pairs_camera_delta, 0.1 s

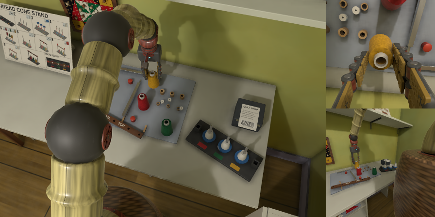R -48 -158 1217, 4 48 87, -99 -11 11, 43. Base. Camera 1931, -4 -49 -87

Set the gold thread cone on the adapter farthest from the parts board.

position x=+13 y=+23 z=-43 rotation rx=-0.2 ry=+0.8 rz=+1.6 grip=-9 | base forward=+0 left=+0 turn_left=+0.0
